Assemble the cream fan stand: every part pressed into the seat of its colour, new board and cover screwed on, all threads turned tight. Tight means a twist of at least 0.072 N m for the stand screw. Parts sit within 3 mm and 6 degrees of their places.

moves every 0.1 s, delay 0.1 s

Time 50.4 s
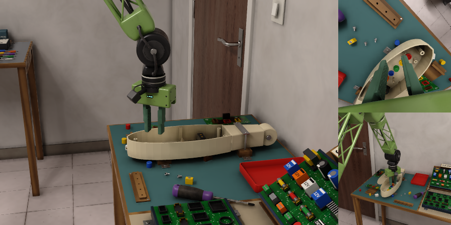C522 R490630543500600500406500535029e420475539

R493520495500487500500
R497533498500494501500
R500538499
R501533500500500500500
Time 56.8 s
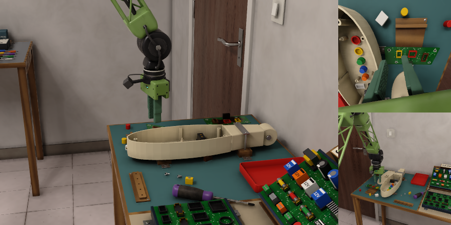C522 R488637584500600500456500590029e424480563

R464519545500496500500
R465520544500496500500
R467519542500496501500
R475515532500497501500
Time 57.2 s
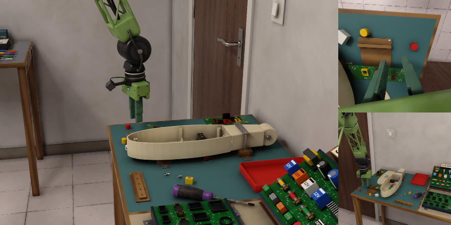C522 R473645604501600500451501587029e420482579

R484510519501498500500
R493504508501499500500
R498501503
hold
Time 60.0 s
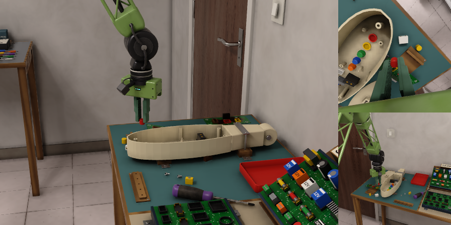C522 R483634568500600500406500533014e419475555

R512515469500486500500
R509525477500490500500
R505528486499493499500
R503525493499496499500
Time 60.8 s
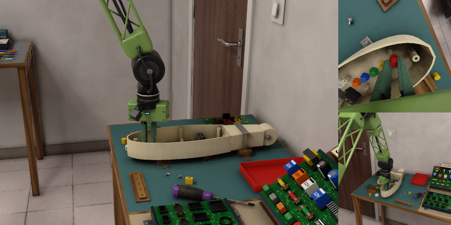C522 R487646556500600500401500515014e429483549

R500504501
R500507501
R501509501
R500507500
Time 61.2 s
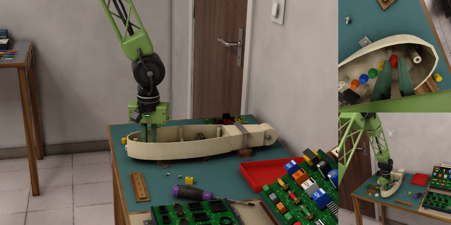C522 R487649556500600500401500516014e430484549

R500504500
hold
hold
R500502500500500500512
R500501500
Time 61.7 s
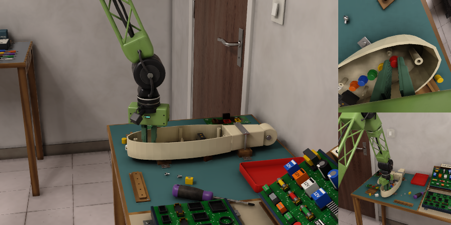C522 R487649556500600500401500516014e431485549

hold
R500499500
R500493500
R500485500
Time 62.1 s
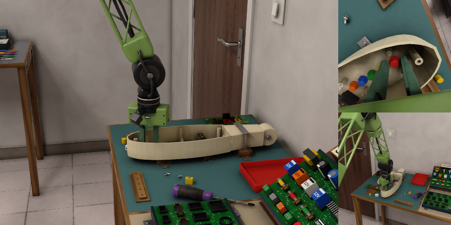C522 R487649556500600500401500516026e431485549

R500475500
R499470501500501500503
R496474505500504500500
R492483510500510500500
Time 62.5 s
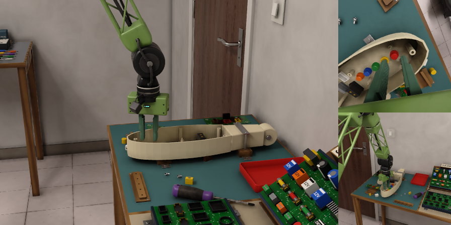C522 R486638557500600500401500517029e423477549

R484492521500520500500
R477498530501528500500
R473505534500532500500
R473511533500532501500
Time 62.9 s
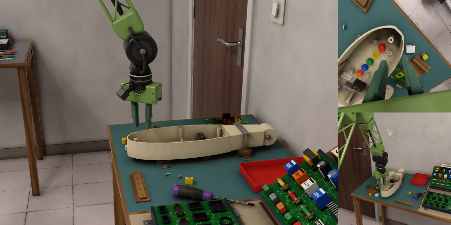C522 R480635565501600500410500543029e419474554

R475521532501530501500
R478530528501527500500
R484528521500521500500
R489519514500513500500
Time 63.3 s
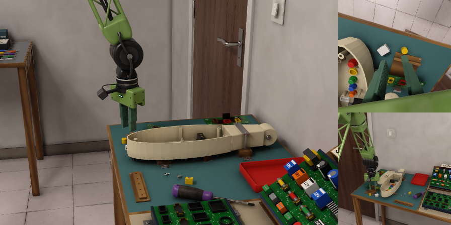C522 R469644579500600500438500578029e419477564

R494510506500506500500
R498504502
hold
hold
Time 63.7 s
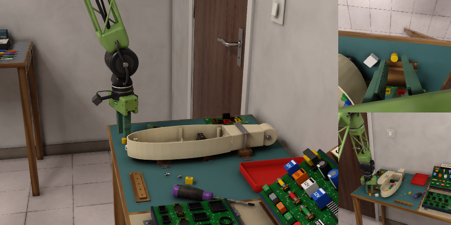C522 R466649583500600500448500586029e422480569

R500506500
R500511500
R500513500
R500511500500501500471
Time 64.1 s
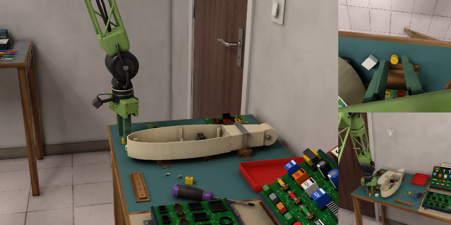C522 R466653583500600500448500585029e424482569

R500507500
hold
hold
hold
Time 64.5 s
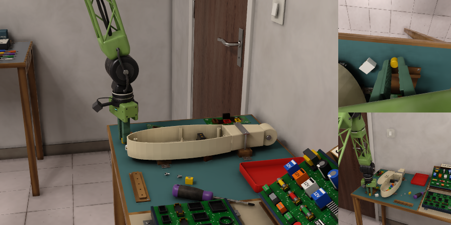C522 R466655583500600500449500586014e426484570

hold
R500498500
R500489500
R501479499
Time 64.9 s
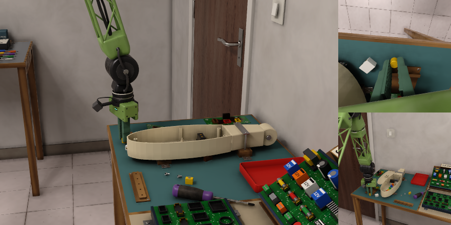C522 R466654583500600500449500586013e426484570

R507473493500502500500
R515472487500505501500
R521469481500508500500
R525467478500509500500
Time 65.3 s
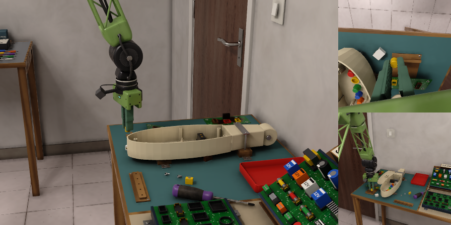C522 R471642579500600500453500588013e419477565

R522473480500508500500
R519484484500507500500
R521493482500507500500
R526499478500509500500
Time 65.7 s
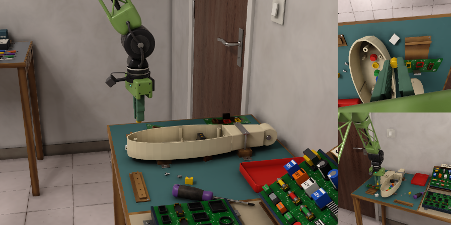C522 R481632569500600500466500594013e417474555

R524504479500508500500
R520508482500507499500
R519519483500507499500
R518529484500507500500
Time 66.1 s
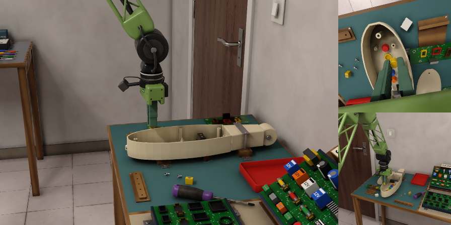C522 R490634561500600501476499597013e422477551

R512530490
R505524496
R501514499
hold
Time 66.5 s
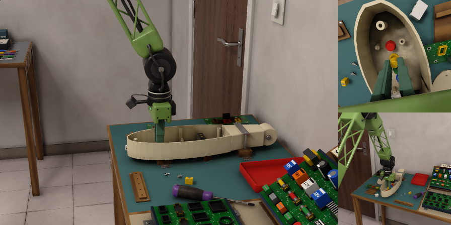C522 R494646558500600501480499598013e432485549

hold
hold
R500504500
R500507500500501500500
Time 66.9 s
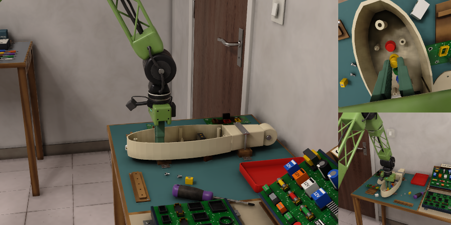C522 R494647558500600501480499598013e432486549

R500509500
R500508500
R500505500
hold
